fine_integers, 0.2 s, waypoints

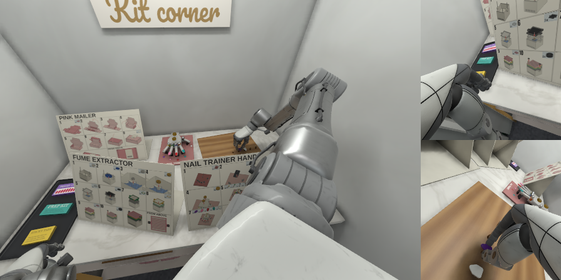R 337 -677 40, 0 0 -100, 61 79 0, 1, tips 17 38 134, 18 63 136, 7 48 74, -11 44 66. L 469 134 133, 0 0 -100, -100 0 0, 104, tips 9 10 133, 25 -112 135, 6 -113 135, -11 -113 131. Base. Head -53 41. Camera 104 -71 660, 45 -60 -66, -80 -61 0
33655,-67714,4023,10077,29751,-46,76,1652,3820,13404,1763,6275,13550,719,4756,7446,-1058,4371,6628,46862,13368,13268,-22213,22213,51,10370,877,993,13308,2490,-11245,13485,649,-11257,13531,-1137,-11329,13127,0,0,0,-9190,7204

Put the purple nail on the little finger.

34114,-67305,7182,10341,29676,-35,5,1652,4820,13104,1869,5165,13142,719,4756,7146,-1058,4471,6328,46864,13387,13259,-22220,22218,48,10370,876,993,13308,2490,-11245,13485,648,-11257,13531,-1138,-11329,13127,-3,-3,1,-9168,7211
